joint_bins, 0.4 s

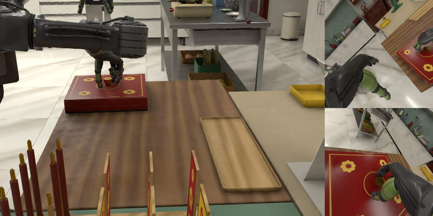R joints 82 22 -96 116 42 -76 84, 428 30 63, 0 5 -100, 95 32 1, 54, tips 15 11 125, 24 78 125, 6 83 125, -10 40 66, -22 39 60. L joints 76 57 -43 100 85 -89 3, 499 275 275, 1 0 -100, -82 57 0, 96, tips 15 12 123, 21 -106 124, 4 -106 125, -13 -107 122, -28 -104 102. Torso joints 320. Base. Camera -118 -1213 495, 49 79 -37, 85 -53 -1

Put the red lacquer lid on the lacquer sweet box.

128 128 128 128 128 128 128 104 129 137 126 128 123 127 128 123 127 128 128 126 129 128 126 128 128 128 128 128 128 128 255 128 128 128 128 128 128 128 128 128 128 128 128 128 128 128 128 128 128 128
